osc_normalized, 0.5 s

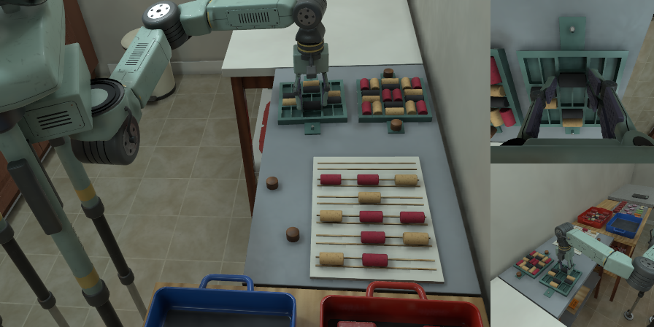R 730 141 45, 0 0 -100, -94 33 0, 52. Base. Camera 372 -874 795, 12 74 -66, 96 -25 -11

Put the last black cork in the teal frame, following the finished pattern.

[-0.001, 0.000, 0.093, 0.000, 0.000, 0.000, 0.52, 0.000, 0.000, 0.000]
